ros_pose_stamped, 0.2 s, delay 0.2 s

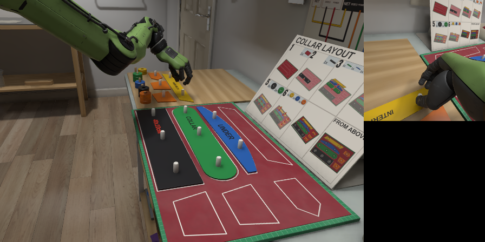R 456 -619 76, 27 -21 -94, -61 -79 0, 22, tips 15 28 125, 24 65 125, 6 66 126, -10 41 66. Base. Camera -512 -488 397, 88 -13 -45, -12 -99 3
pose: {position: {x: 0.4561, y: -0.6193, z: 0.0760}, orientation: {x: 0.932, y: -0.319, z: 0.166, w: 0.056}}
gripper: {position: 0.0223}
thumb: {thumb_x: 0.0149, thumb_y: 0.0281, thumb_z: 0.1245}
index: {index_x: 0.0238, index_y: 0.0651, index_z: 0.1252}
middle: {middle_x: 0.0062, middle_y: 0.0656, middle_z: 0.1256}
ring: {ring_x: -0.0101, ring_y: 0.0405, ring_z: 0.0661}
base: {forward: 0.0000, left: 0.0000, turn_left: 0.000}

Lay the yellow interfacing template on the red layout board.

pose: {position: {x: 0.4549, y: -0.6241, z: 0.0430}, orientation: {x: 0.942, y: -0.286, z: 0.167, w: 0.049}}
gripper: {position: 0.0222}
index: {index_x: 0.0237, index_y: 0.0649, index_z: 0.1253}
ring: {ring_x: -0.0101, ring_y: 0.0405, ring_z: 0.0662}
